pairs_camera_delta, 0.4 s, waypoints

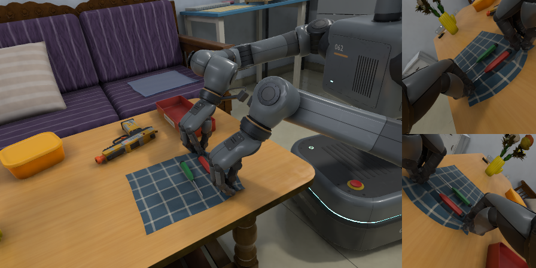R -5 45 713, 9 87 49, -84 33 -44, 0, tips 15 37 124, 24 48 124, 6 49 125, -13 48 121. L 61 112 582, 11 86 51, 95 -23 19, 0, tips 16 -43 124, 24 -47 124, 6 -50 126, -13 -48 121. Base. Camera 862, -11 -86 -50

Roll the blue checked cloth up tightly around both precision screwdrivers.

R: position x=-4 y=-10 z=-9 rotation rx=-0.1 ry=+0.0 rz=+0.1 thumb thumb_x=+6 thumb_y=+37 thumb_z=-18 index index_x=-2 index_y=-19 index_z=-10 middle middle_x=+0 middle_y=-12 middle_z=-6 ring ring_x=+0 ring_y=+1 ring_z=+0 | L: position x=-4 y=-10 z=-7 rotation rx=+0.4 ry=+0.4 rz=-1.0 grip=+1 thumb thumb_x=+6 thumb_y=-34 thumb_z=-18 index index_x=-2 index_y=+17 index_z=-8 middle middle_x=+0 middle_y=+12 middle_z=-7 ring ring_x=+0 ring_y=+0 ring_z=+0 | base forward=+0 left=+0 turn_left=+0.0
